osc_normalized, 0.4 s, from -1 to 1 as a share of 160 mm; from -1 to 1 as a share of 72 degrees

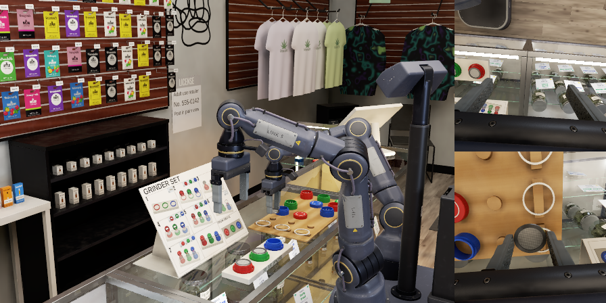R 519 -147 79, 0 0 -100, 0 100 0, 49. L 308 472 323, 0 0 -100, 0 100 0, 110. Base. Camera -368 1511 748, 54 -81 -23, -83 -55 0

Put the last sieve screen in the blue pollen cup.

[-0.347, 0.624, 0.005, 0.000, 0.000, 0.000, 0.15, 0.000, 0.002, -0.001, 0.000, 0.000, 0.000, -1.00, 0.000, 0.000, 0.000]
